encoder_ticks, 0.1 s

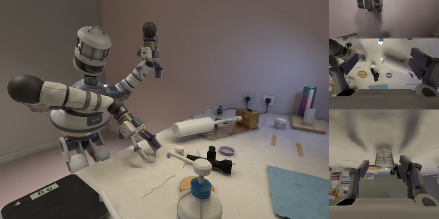R joints 135 25 67 110 -129 -63 92, 552 -40 43, 72 13 -69, -17 98 0, 77. L joints 170 30 79 81 -47 -113 55, 374 160 309, 0 0 -100, 0 100 0, 120. Torso joints 346. Camera 915 -441 337, -58 78 -23, 80 60 1
3586,2327,2811,3305,576,1334,3094,77,3978,2394,2945,2965,1516,765,2669,120,346

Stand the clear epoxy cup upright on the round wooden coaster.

3586,2328,2811,3308,575,1333,3096,46,3978,2394,2945,2964,1516,765,2669,120,346
